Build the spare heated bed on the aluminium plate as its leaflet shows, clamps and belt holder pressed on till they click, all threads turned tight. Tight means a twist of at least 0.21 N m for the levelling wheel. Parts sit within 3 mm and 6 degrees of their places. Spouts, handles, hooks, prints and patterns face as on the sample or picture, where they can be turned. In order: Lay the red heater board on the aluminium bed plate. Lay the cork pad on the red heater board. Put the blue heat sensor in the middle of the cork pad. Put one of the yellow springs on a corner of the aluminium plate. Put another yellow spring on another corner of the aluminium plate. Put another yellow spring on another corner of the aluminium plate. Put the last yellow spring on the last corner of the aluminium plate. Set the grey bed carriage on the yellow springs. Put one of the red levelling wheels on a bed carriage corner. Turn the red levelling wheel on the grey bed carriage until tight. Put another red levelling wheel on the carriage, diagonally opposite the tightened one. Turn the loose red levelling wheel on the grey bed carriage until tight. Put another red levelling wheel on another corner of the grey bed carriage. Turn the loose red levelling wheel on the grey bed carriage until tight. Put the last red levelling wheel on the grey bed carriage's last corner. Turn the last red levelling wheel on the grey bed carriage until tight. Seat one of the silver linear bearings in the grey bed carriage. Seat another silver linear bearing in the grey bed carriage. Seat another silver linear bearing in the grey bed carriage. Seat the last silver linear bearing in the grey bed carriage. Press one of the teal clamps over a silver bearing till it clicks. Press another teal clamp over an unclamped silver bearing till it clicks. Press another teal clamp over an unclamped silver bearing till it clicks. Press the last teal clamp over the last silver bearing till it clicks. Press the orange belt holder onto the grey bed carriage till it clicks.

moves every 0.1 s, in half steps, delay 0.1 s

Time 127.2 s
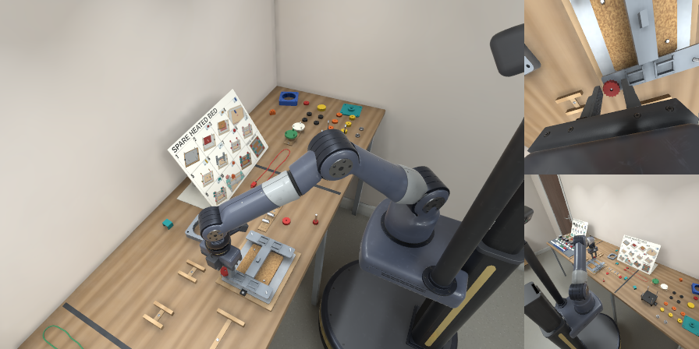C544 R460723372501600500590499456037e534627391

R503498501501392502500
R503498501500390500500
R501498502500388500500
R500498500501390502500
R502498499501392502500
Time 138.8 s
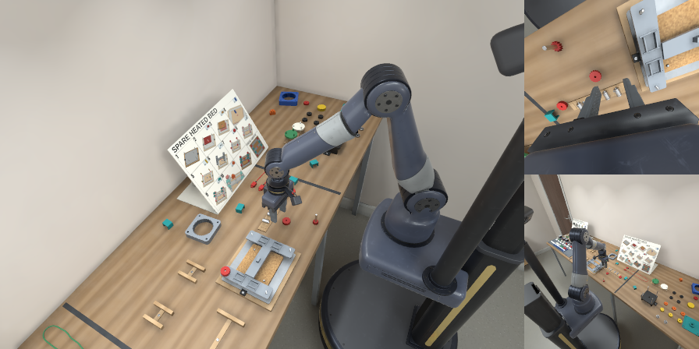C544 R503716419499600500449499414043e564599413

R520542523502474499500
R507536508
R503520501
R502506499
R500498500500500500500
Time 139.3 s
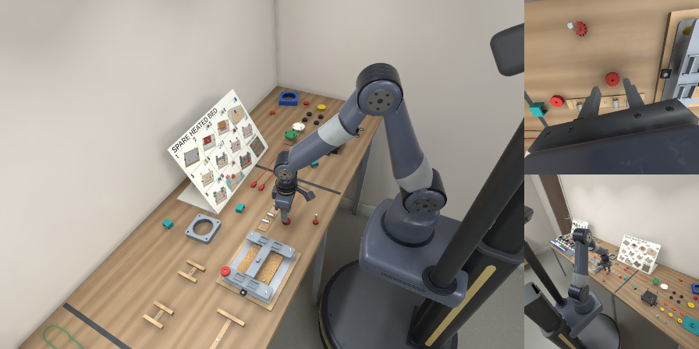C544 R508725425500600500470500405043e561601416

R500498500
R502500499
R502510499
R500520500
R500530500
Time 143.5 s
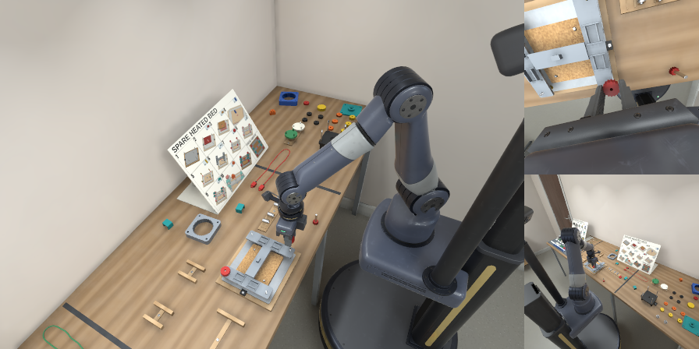C544 R510715392500600500532500595028e569597403

R502520489498468501500
R503512497498488501500
hold
R501500502
hold
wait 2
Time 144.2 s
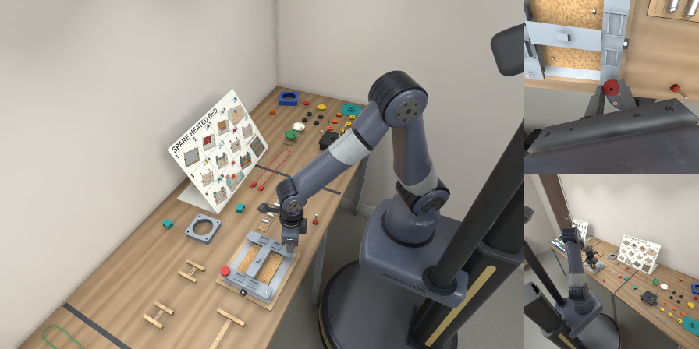C544 R510719389500600499511501599028e567598401

R502506499
R504512499
R502512499
R500508500500500500500
R500508500
R503508501
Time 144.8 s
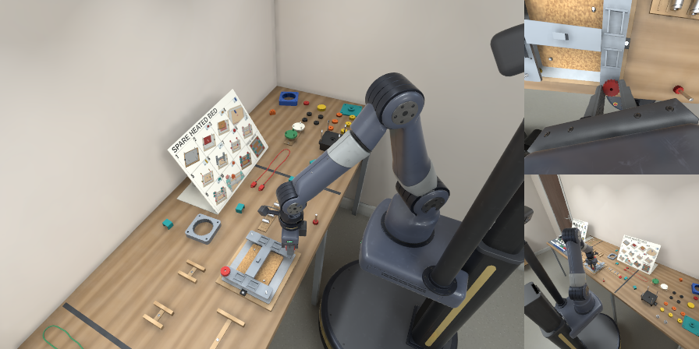C544 R510721389500600499511500599028e565599401

R503508501
R503506501
hold
R503502501
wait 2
R503502501500544500500
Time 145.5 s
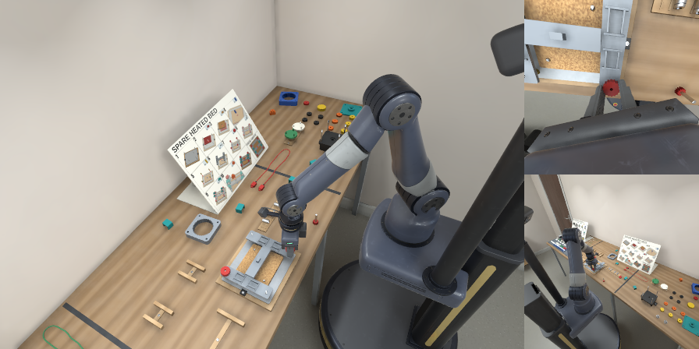C544 R510723389500600499511500599028e564600400

R503502501499590498500
R503502501499608498500
R503502501500610500500
R503502501498612501500
R503502501498612501500
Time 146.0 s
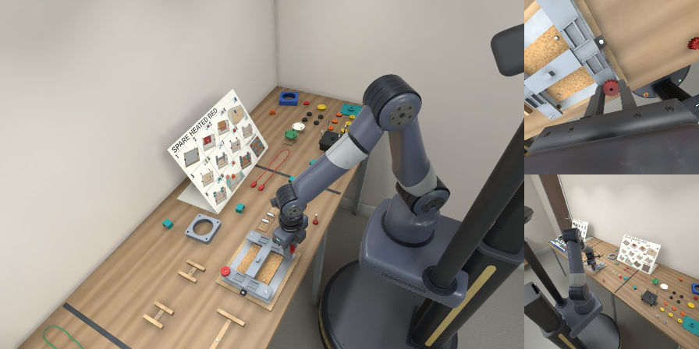C544 R510723389500600500574500567028e564600400

R503502501498608501500
R503502501498610501500
R504502501498610501500
R505502502498610501500
R505502502498608501500
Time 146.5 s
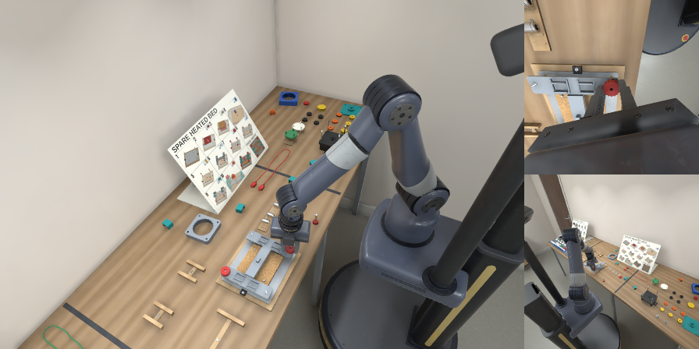C544 R509723389500600500596500471028e564600400

R505502502498610501500
R504502501498610501500
R504502501498610501500
R506502500497612499500
R506502500497610499500
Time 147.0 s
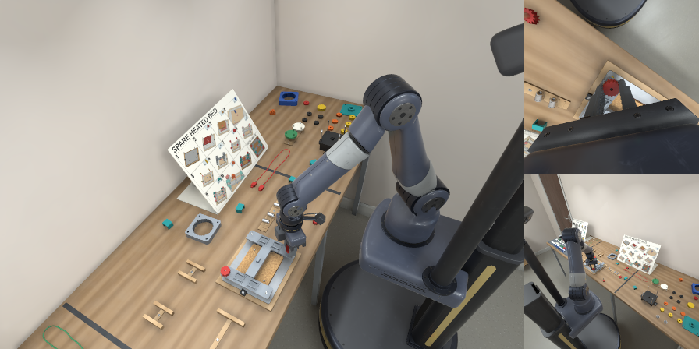C544 R509723389499600500525501403028e564600400

R506502500497608499500
R506502500497608499500
R506502500497610499500
R506502498496610501500
R506502498496610501500
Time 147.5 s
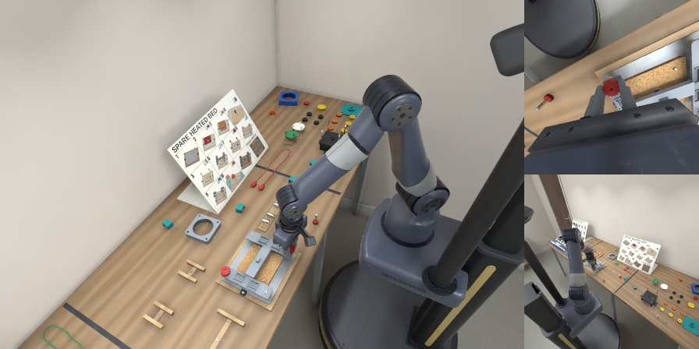C544 R509723389500600502431501428028e563600400

R504502499496608501500
R504500499496608501500
R504500499498610501500
R504500499498610501500
R504500499498610501500
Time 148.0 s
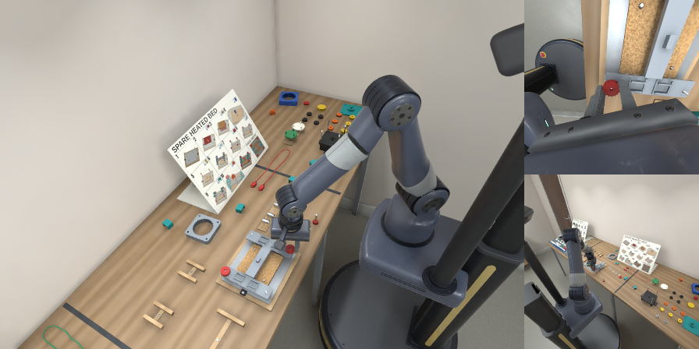C544 R509723389501600501402500521028e563600400

R504500499498610501500
R502500499498602501500
R502500499498564501500
hold
hold
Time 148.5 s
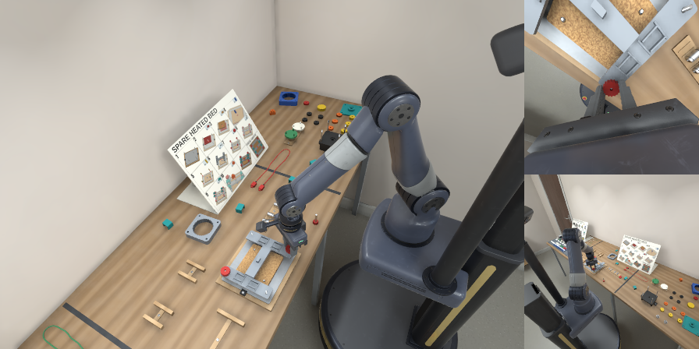C544 R510723389501600501455500589028e563600400

hold
R502500499499500503510
R502500499499500503509
hold
R501500502500500500500
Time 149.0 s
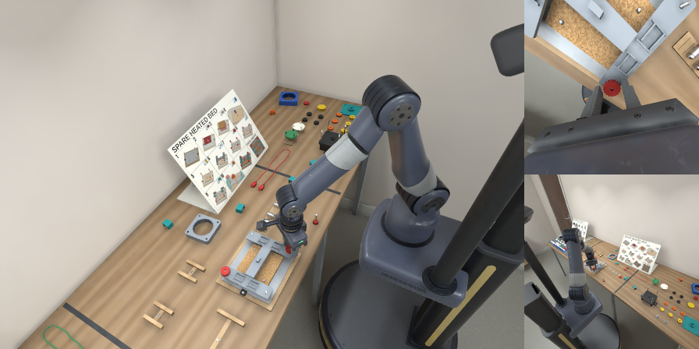C544 R510723389501600500456500590037e563600400

R501500502500476500500
R503498501501430502500
R503498501501400502500
R500500500500392500500
R500500500500392500500
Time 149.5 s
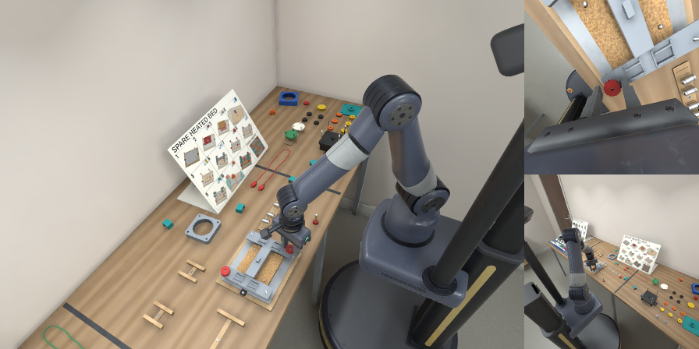C544 R510723389500600500421500562037e564600400

R503498501500390500500
R503498501500390500500
R501500502500392500500
R501500502500390500500
R501498502500390500500
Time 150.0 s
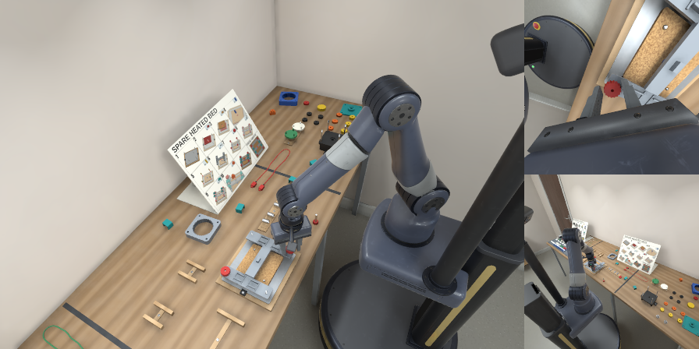C544 R510723389500600500406500465037e563600400

R503498501501388502500
R503498501501390502500
R503498501502392499500
R501500502502392499500
R500500500500388500500
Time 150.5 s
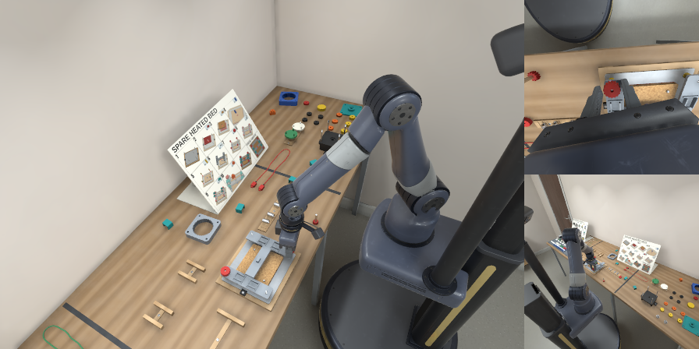C544 R510723389500600500482500402037e564600400

R501498502500388500500
R503498501500392500500
R503500501501390502500
R503500501501390502500
R501498502502392499500
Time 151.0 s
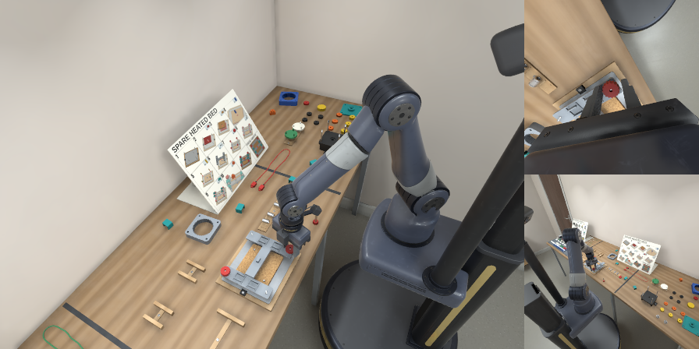C544 R510723389500600500576500435037e563600400

R501498502502392499500
R500500500500390500500
R502500499500390500500
R503498501501390502500
R503498501501390502500
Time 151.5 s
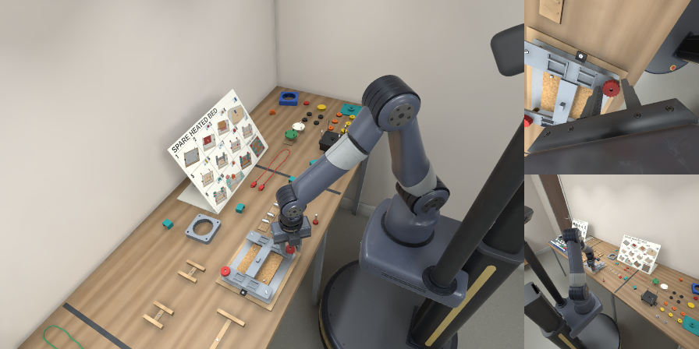C544 R510723389501600500595500532037e563600400

R501498502500390500500
R501500502500390500500
R501500502501390502500
R503498501501414502463
R503498501500458500500
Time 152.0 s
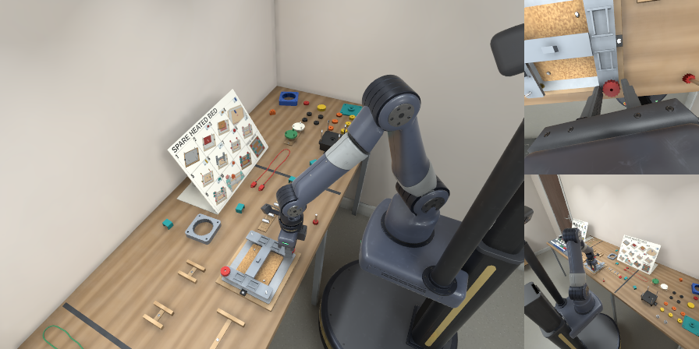C544 R510723389500600500521500598037e563600400

hold
hold
R500500500500526500500
R500500500500570500500
R500500500500600500500
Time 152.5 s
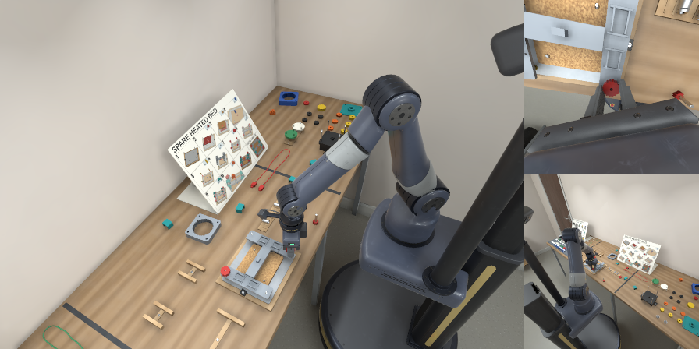C544 R510723389500600500510500600028e563600400

R501500502498608501500
R501500502498608501500
R503500501498610501500
R503500501498612501500
R503500501497608499500
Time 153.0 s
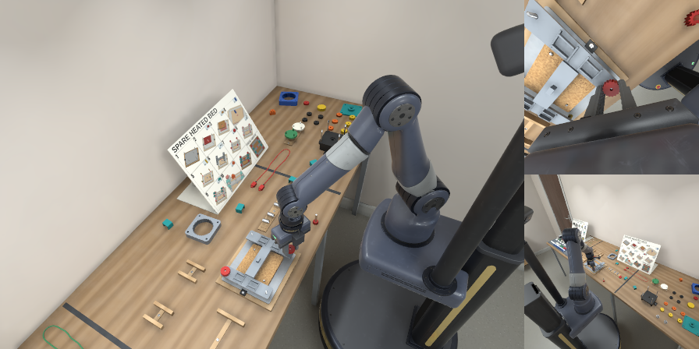C544 R510723389500600500589500546028e563600400

R503500503498610501500
R503500503498612501500
R505498502498610501500
R505498502498610501500
R505498502498610501500
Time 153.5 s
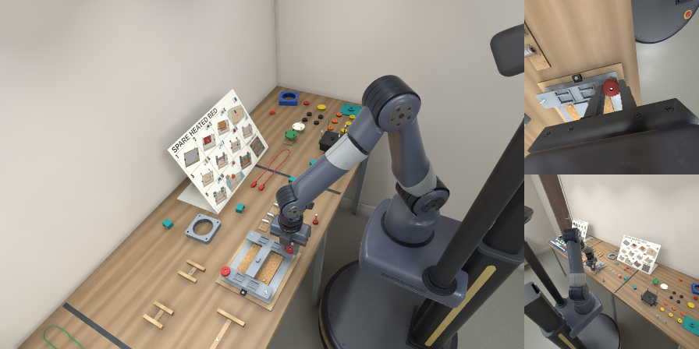C544 R509723389500600500585500447028e563600400

R505498502497608499500
R507498502497610499500
R507498502497610499500
R506498500497610499500
R506498500497608499500
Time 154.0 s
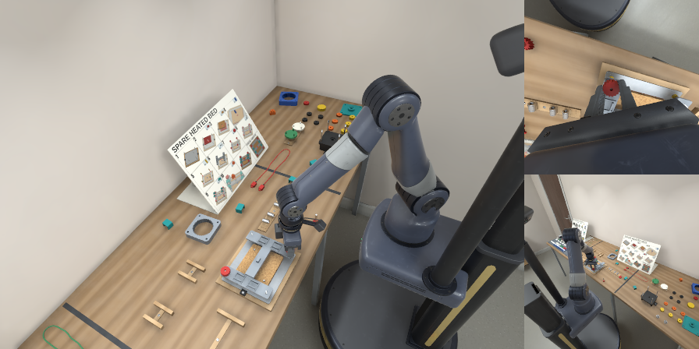C544 R509723389499600501498501400028e563600400

R506498500497610499500
R506498500496610499500
R506498498496610499500
R506498498496612501500
R506498498496610501500
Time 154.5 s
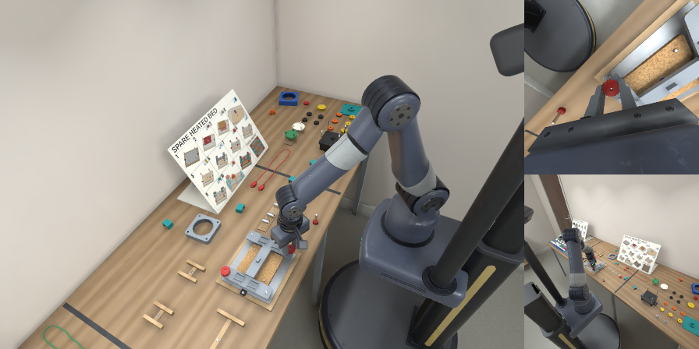C544 R509723389500600501413501450028e563600400

R506498498496610501500
R504498499498610501500
R504498499498610501500
R503498497498610501500
R503498497498610501500
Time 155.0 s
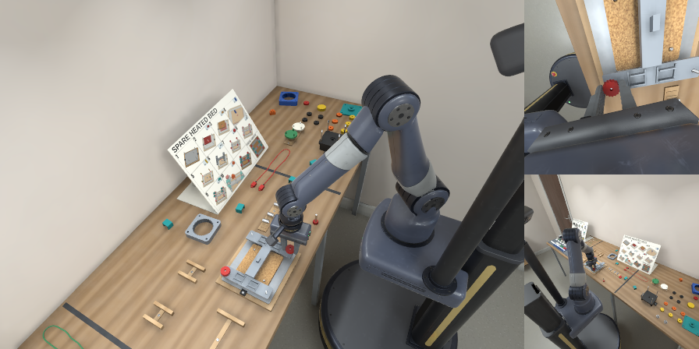C544 R510723389501600501413500549028e563600400

R501498497498586501500
R502498499498542501500
hold
hold
R502498499498500501510
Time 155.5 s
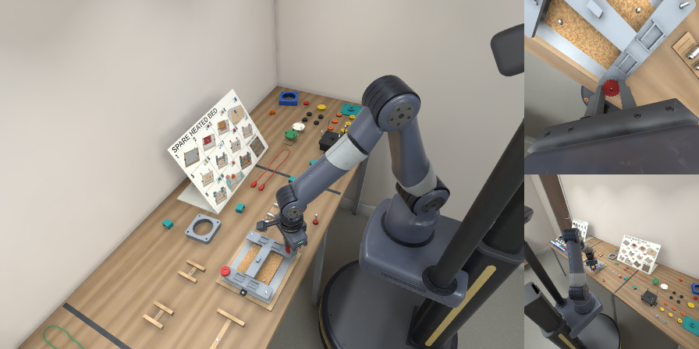C544 R510723389501600501456499590028e563600400

R502498499498500501509
hold
hold
R500498500498492501500
R500498500500454500500
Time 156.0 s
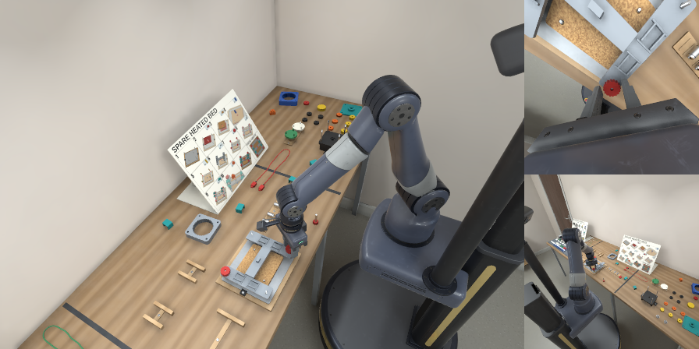C544 R510723389500600500456500590037e563600400

R503500501501412502500
R503500501500394500500
R503498501500392500500
R501498502500390500500
R501498502500390500500
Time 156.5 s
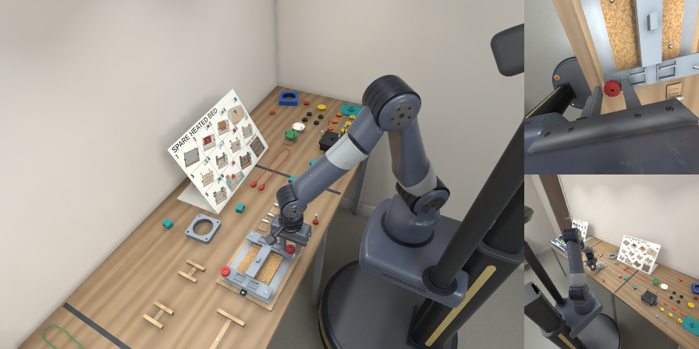C544 R510723389500600500406500535037e563600400

R501500502501390502500
R503500501501390502500
R503498501502390499500
R503498501502392499500
R500500500500392500500
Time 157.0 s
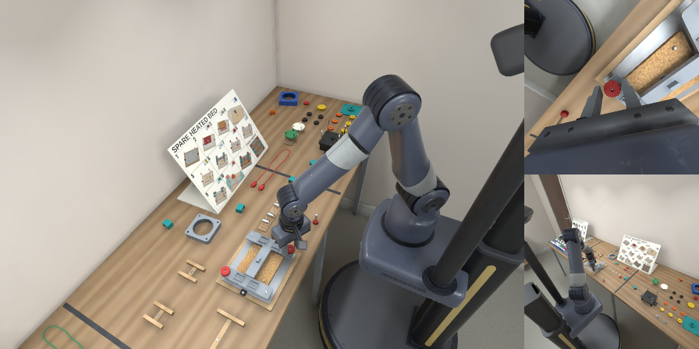C544 R510723389500600500422500437037e563600400

R500500500500390500500
R503498501500388500500
R503498501500392500500
R501498502501390502500
R501500502501390502500
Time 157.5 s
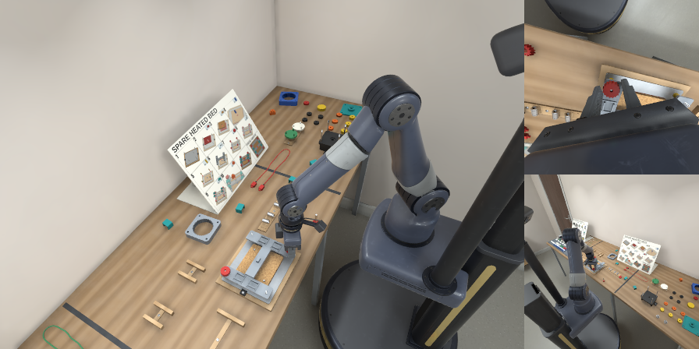C544 R510723389500600500514500401037e563600400

R503500501502390499500
R503498501502390499500
R501498502500390500500
R501498502500390500500
R503500501501390502500
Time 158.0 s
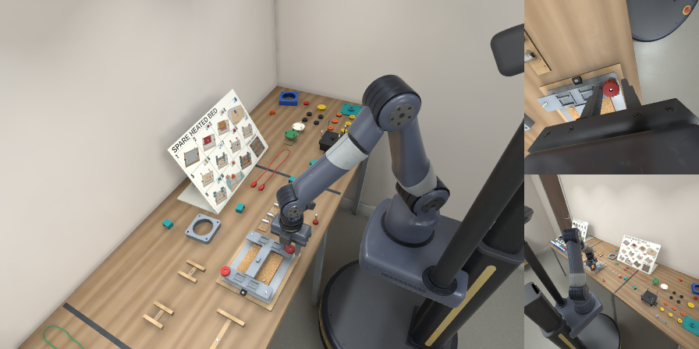C544 R510723389500600500592500461037e563600400

R503500501501390502500
R503498501500392500500
R500498500502390499500
R500498500501388502500
R503500501501390502500
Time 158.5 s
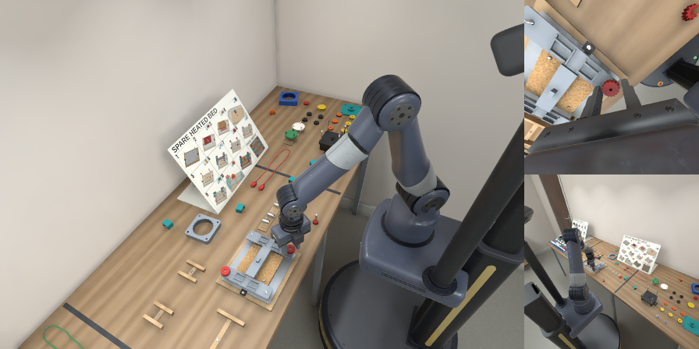C544 R510723389500600500580500559037e563600400

R503500503500390500500
R501498502500398500500
R500498500500436500500
hold
hold
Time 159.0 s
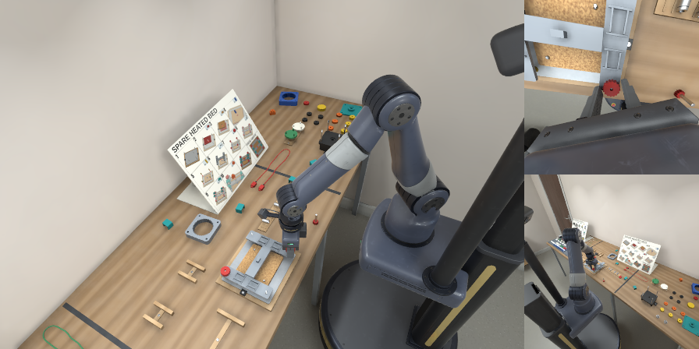C544 R510723389500600500504500600037e563600400

R503498501500500500463
hold
hold
hold
R500500500500508500500
